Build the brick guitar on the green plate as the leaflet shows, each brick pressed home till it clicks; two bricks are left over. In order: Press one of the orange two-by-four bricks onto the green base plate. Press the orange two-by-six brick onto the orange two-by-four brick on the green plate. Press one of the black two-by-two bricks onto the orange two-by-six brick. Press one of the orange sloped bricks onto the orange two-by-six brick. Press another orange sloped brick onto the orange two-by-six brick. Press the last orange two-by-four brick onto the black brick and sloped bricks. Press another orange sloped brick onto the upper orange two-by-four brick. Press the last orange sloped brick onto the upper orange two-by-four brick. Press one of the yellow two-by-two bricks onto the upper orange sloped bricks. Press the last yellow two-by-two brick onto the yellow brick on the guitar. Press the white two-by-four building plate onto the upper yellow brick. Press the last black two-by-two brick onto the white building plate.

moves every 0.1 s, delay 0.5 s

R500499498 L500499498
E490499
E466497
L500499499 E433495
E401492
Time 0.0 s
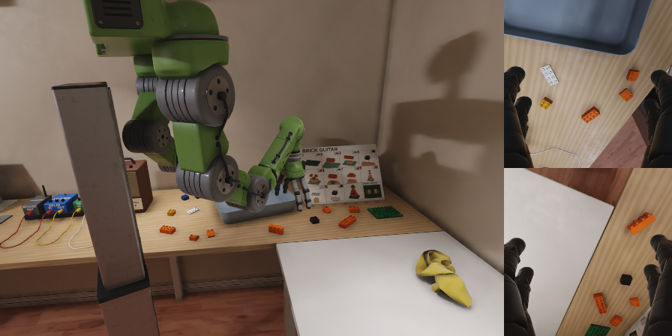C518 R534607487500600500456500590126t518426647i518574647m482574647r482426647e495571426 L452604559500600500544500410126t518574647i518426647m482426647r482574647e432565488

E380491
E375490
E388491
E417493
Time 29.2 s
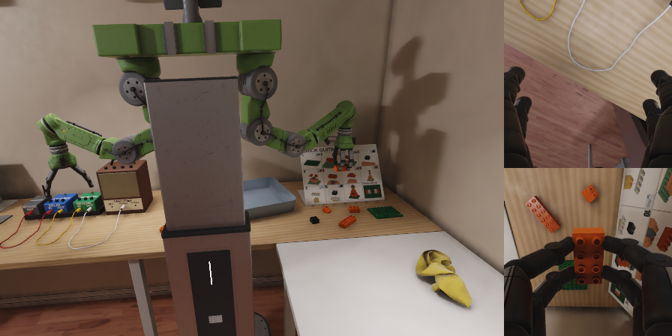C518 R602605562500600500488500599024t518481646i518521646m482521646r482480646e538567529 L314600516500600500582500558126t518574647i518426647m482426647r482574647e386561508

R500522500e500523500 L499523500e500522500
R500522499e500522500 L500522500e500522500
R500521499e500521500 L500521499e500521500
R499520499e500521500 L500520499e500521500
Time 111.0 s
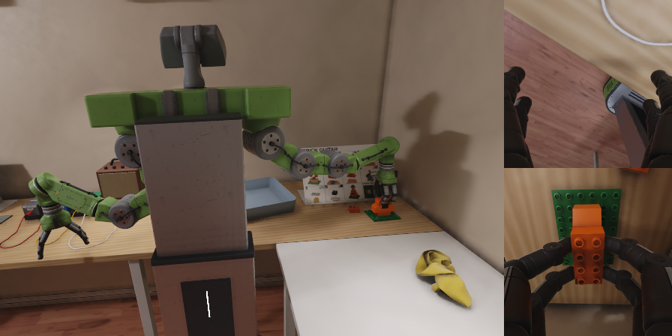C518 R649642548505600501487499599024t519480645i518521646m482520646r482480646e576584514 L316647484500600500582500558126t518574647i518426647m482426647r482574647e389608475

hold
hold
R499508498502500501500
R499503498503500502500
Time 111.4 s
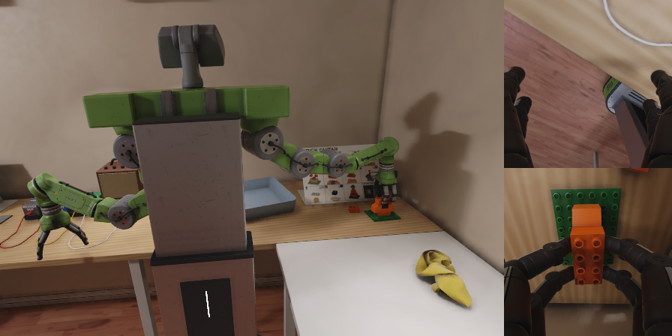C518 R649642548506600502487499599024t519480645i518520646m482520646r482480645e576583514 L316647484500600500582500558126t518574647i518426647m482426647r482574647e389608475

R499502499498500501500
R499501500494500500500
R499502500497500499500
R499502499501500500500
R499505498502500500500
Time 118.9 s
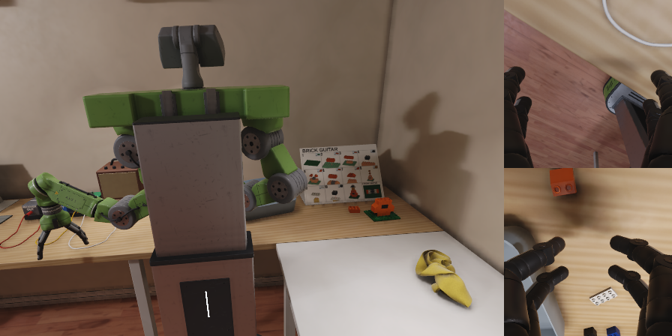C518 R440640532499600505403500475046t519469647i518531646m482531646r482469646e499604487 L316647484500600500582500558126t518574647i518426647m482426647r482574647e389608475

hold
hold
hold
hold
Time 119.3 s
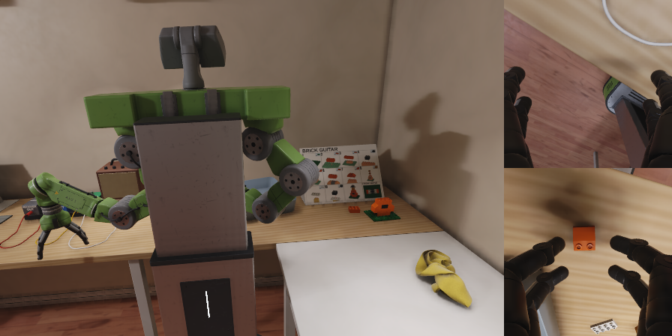C518 R450647518498600505406500467046t519469647i518531646m482531646r482469646e514609477 L316647484500600500582500558126t518574647i518426647m482426647r482574647e388608475

R502500500
R502501500
R502501500
hold
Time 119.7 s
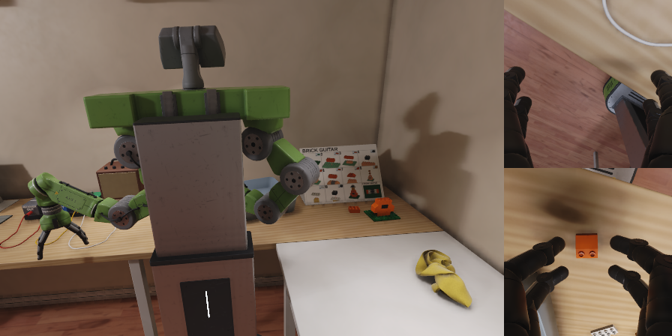C518 R451648517498600504406500466046t519469647i518531646m482531646r482469646e515609476 L316647484500600500582500558126t518574647i518426647m482426647r482574647e389608475

R501500500
hold
R500502503
R496505511
R494510517
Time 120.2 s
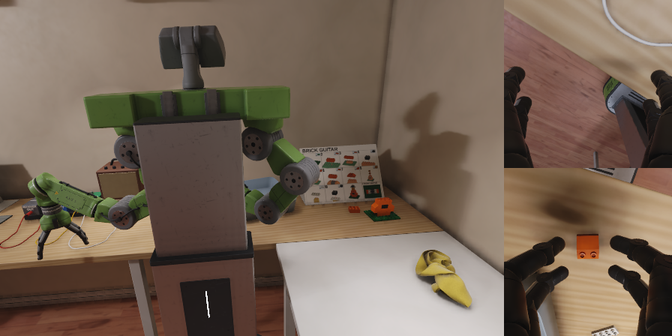C518 R451648517499600504406500466046t519469647i518531646m482531646r482469646e515609476 L316647484500600500582500558126t518574647i518426647m482426647r482574647e389608475

R495516515
R497520509
R500518504
R501512500t500504500i500496500m500496500r500504500
R501506499t500510500i500490500m500490500r500510500
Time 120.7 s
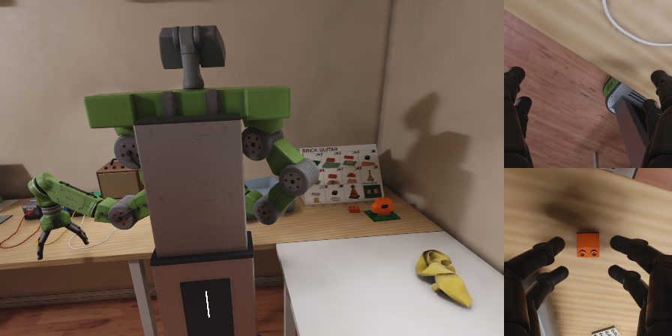C518 R451649519499600504406500466046t519469647i518531646m482531646r482469646e513610477 L316647484500600500582500558126t518574647i518426647m482426647r482574647e389608475

R501503499t500512500i500488500m500488500r500511500
Rt500512500i500488500m500488500r500511500
R501500500t500504499i500495499m500495499r500505499
Rt500516493i500476490m500479491r500522491
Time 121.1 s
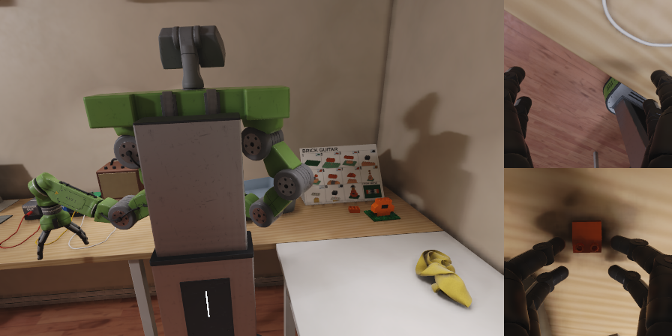C518 R449657524499600504406500466046t518469647i518531646m482531646r482469646e511614479 L316647484500600500582500558126t518574647i518426647m482426647r482574647e389608475

Rt500528485i500459477m500465479r500536479
Rt500533481i500454470m500462474r500539474
Rm500473482r500527482
Rt500535481i500451469m500471481r500529481
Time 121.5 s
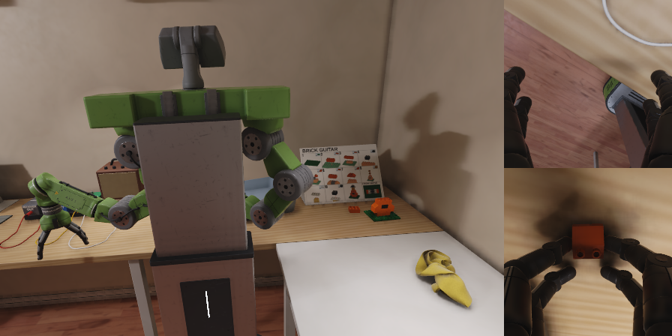C518 R449658524499600504406500466028t519479647i518523647m482520646r482479646e511615478 L316647484500600500582500558126t518574647i518426647m482426647r482574647e389608475

hold
R501495500t500534482
R501482500
R499470507500502500500
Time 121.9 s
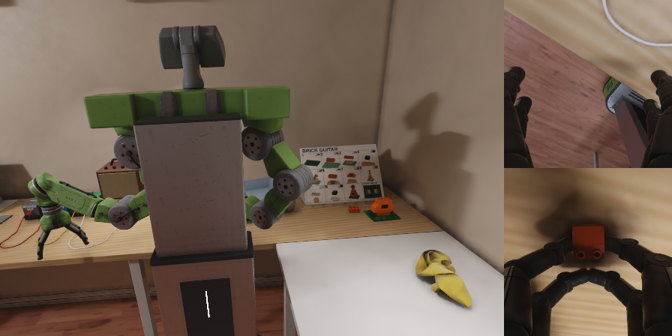C518 R449659524499600504406500466025t519481646i518521646m482505640r482495640e511615478 L316647484500600500582500558126t518574647i518426647m482426647r482574647e389608475

R493462522500507500500
R488463538500511500500
R485469550500514500500
R485475557500516500500
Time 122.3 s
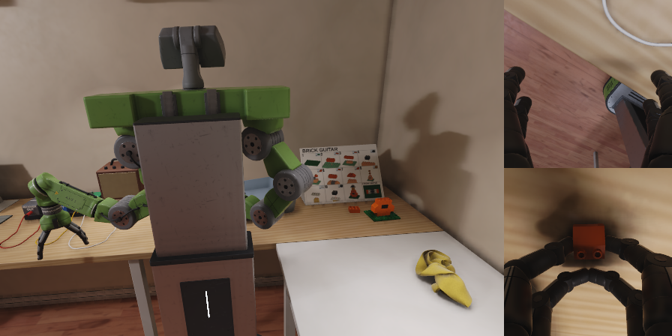C518 R449658524499600504406500466024t519481646i518522646m482505640r482495640e511615478 L316647484500600500582500558126t518574647i518426647m482426647r482574647e389608475

R488477560500517500500
R496479560501518500500
R511482558502519501500e486483534
R528486553502520501500e498484527 Le500500500
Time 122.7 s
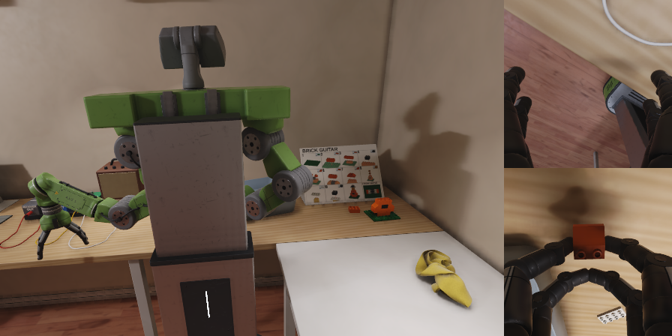C518 R446644532499600504403500475024t519481646i518522646m482505640r482495640e503607484 L316647484500600500582500558126t518574647i518426647m482426647r482574647e389608475

R544491543501519501500
R554497533501517500500
R560500527501515500500
R562502522501514500500
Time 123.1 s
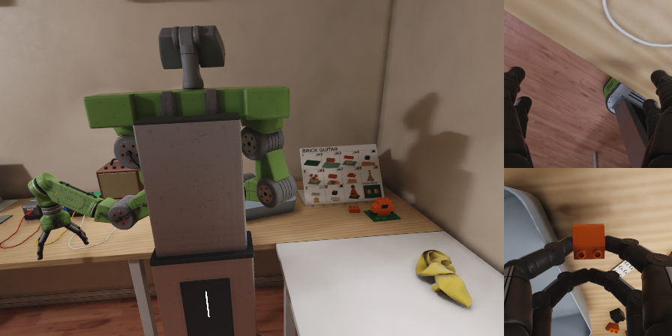C518 R442634557500600503400501499024t519481646i518522646m482505640r482495640e489599502 L316647484500600500582500558126t518574647i518426647m482426647r482574647e389608475

R563502519501513499500
R563502516501513499500
R564502512500513499500
R565502507500513499500
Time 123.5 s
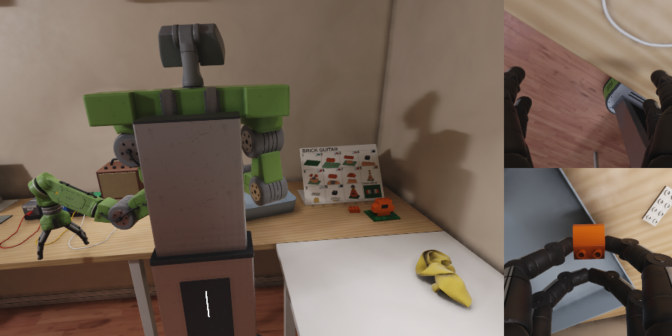C518 R458630577501600503404500526024t519481646i518522646m482505640r482495640e492594511 L316647484500600500582500558126t518574647i518426647m482426647r482574647e389608475

R566501503500512499500
R566501499501511499500
R566501495501511499500
R565501490500511499500
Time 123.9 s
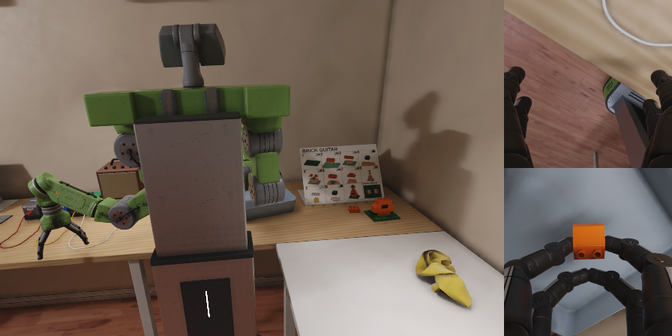C518 R481630584501600504410499543024t519481646i518522646m482505640r482495640e501595512 L316647484500600500582500558126t518574647i518426647m482426647r482574647e389608475

R564500486500510499500
R563500483500510499500
R563500480500509499500
R562500479500509499500
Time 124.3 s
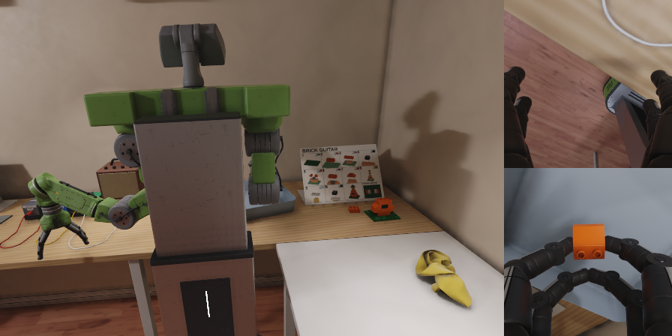C518 R513631587502600504420499560024t519481646i518522646m482505640r482495640e509596512 L316647484500600500582500558126t518574647i518426647m482426647r482574647e389608475

R561500479500509499500
R561499478499509499500
R561499476499509499500
R560499475500509499500
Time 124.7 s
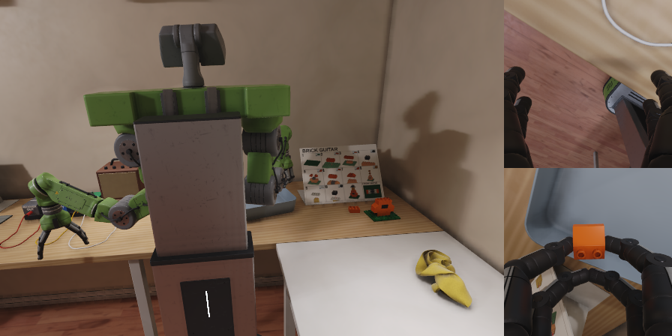C518 R536631582502600504429499570024t519481646i518522646m482505640r482495640e517596510 L316647484500600500582500558126t518574647i518426647m482426647r482574647e389608475

R559499475500509499500
R557499474500509499500
R556499472500509499500
R556499471500510499500
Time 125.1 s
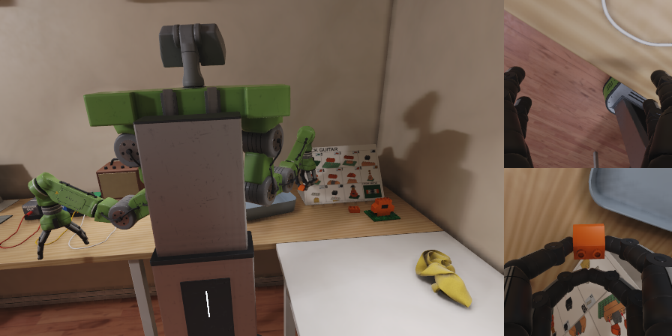C518 R566631572503600503441499580024t519481646i518522646m482505640r482495640e526596509 L316647484500600500582500558126t518574647i518426647m482426647r482574647e389608475

R555499470500510499500
R554498469500509499500
R553498469500509499500
R552498468500509499500
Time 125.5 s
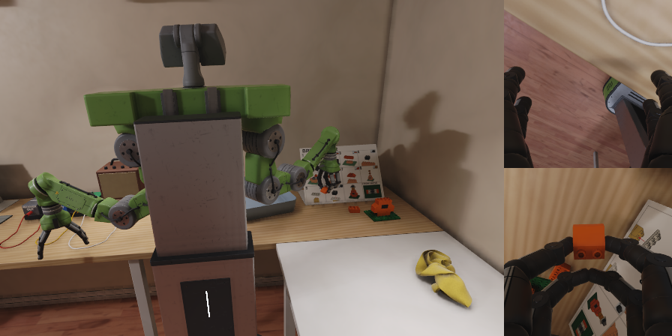C518 R591631561503600502452499588024t519481646i518522646m482505640r482495640e537594508 L316647484500600500582500558126t518574647i518426647m482426647r482574647e389608475

R551498467500509499500
R549498467500509498500
R548498467500509498500i500451468m500471480
R543497469500508499500
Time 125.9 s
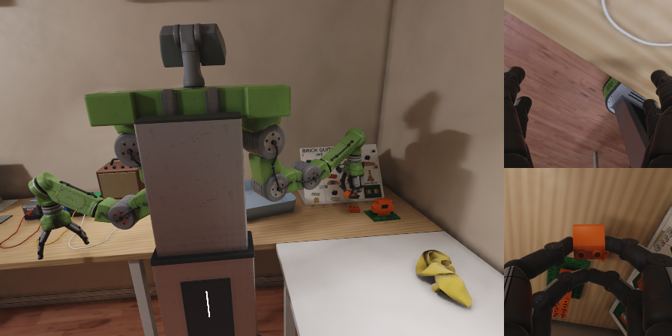C518 R614631548503600502465499594024t519481646i518522646m482505640r482495640e551592507 L316647484500600500582500558126t518574647i518426647m482426647r482574647e388608475

R533497476500506499500
R521498485500504498500
R509499494501502498500
hold
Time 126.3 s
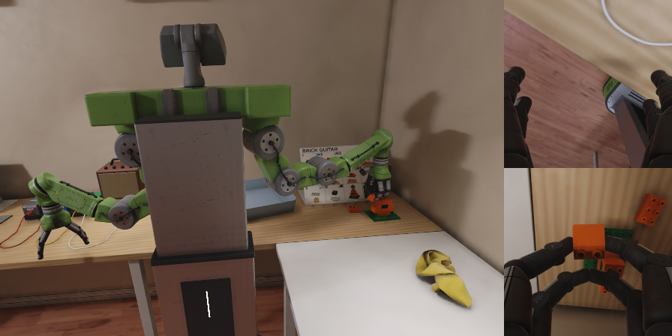C518 R636631533503600501478500597024t519481646i518522646m482505640r482495640e565587504 L316647484500600500582500558126t518574647i518426647m482426647r482574647e388608475

hold
hold
hold
hold
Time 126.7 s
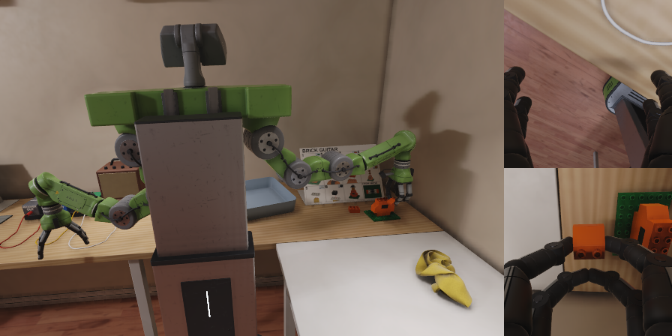C518 R650630523503600500486500599024t519481646i518522646m482505640r482495641e576581500 L316647484500600500582500558126t518574647i518426647m482426647r482574647e388608475

R498498500
hold
hold
hold
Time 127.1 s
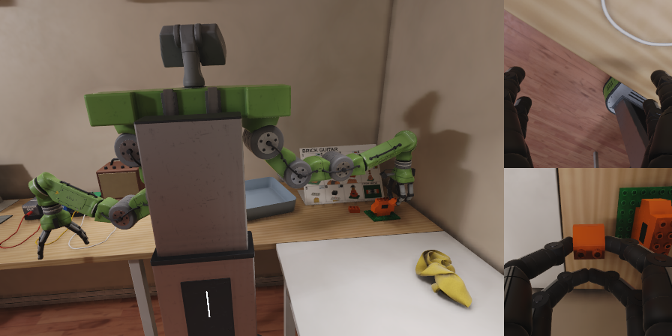C518 R651630522505600501488499599024t519481646i518522646m482505640r482495641e576581500 L316647484500600500582500558126t518574647i518426647m482426647r482574647e389608475

B502500500
B512500500
B526500500
R498500503499500500500 B539500500
R498501507 B545500499
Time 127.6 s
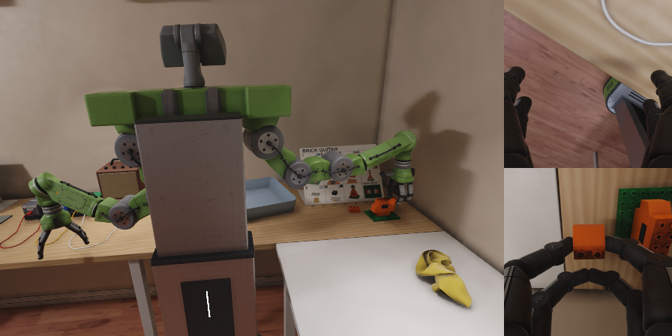C518 R651630522505600501488500599024t519481646i518522646m482505640r482495641e576582500 L316647484500600500582500558126t518574647i518426647m482426647r482574647e389608475

B544500499
B536500500
B523500500
hold
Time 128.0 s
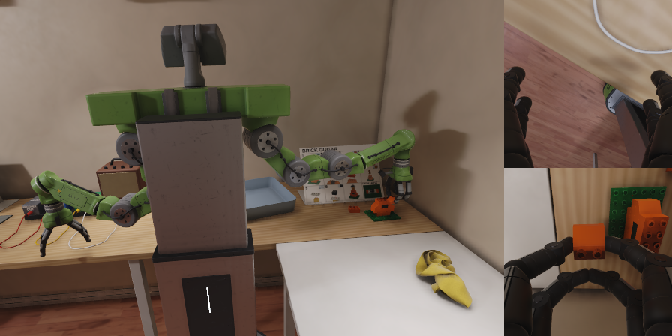C518 R651630528505600502488499599024t519481646i518522646m482505640r482495641e575582505 L316646489500600501582500558126t518574647i518426647m482426647r482574647e388608480

hold
hold
hold
hold
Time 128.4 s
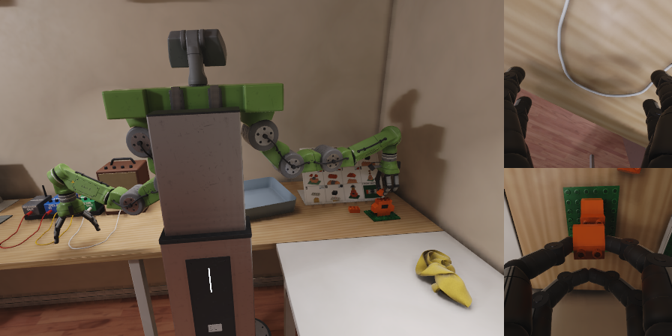C518 R649631548505600500487501599024t519481646i518522646m482505640r482495641e574581523 L314647510500600499582501557126t518574647i518426647m482426647r482574647e387608498

hold
hold
hold
hold
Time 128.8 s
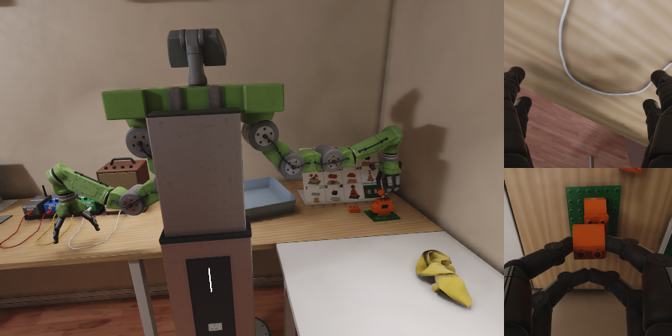C518 R649630545504600501488499599024t519481646i518522646m482505640r482495641e574581525 L315647508500600500582500557126t518574647i518426647m482426647r482574647e387608500

hold
R499508501
R498516504
R498513503
